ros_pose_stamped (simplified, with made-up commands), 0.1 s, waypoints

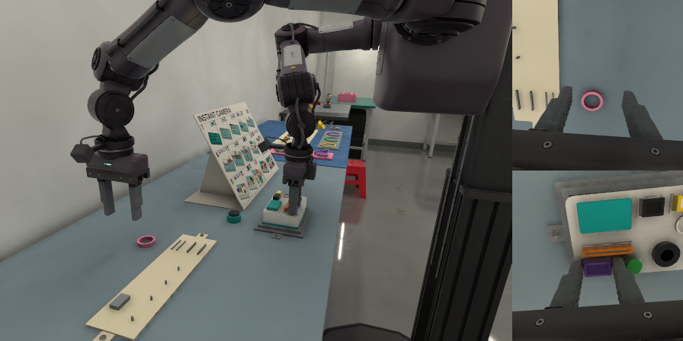R 294 43 66, 0 0 -100, 0 -100 0, 34. L 605 288 107, 0 -1 -100, 100 0 0, 56. Base. Camera 178 774 391, 27 -91 -31, -95 -30 3
right_pose: {position: {x: 0.2945, y: 0.0427, z: 0.0658}, orientation: {x: 1.000, y: 0.000, z: 0.000, w: 0.001}}
right_gripper: {position: 0.0336}
left_pose: {position: {x: 0.6046, y: 0.2883, z: 0.1073}, orientation: {x: 0.708, y: 0.706, z: -0.001, w: 0.002}}
left_gripper: {position: 0.0556}
base: {forward: 0.0000, left: 0.0000, turn_left: 0.000}

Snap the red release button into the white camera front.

right_pose: {position: {x: 0.2946, y: 0.0423, z: 0.0736}, orientation: {x: 1.000, y: 0.000, z: 0.000, w: -0.001}}
left_pose: {position: {x: 0.6045, y: 0.2876, z: 0.1076}, orientation: {x: 0.708, y: 0.706, z: -0.002, w: 0.002}}
base: {forward: 0.0000, left: 0.0000, turn_left: 0.001}
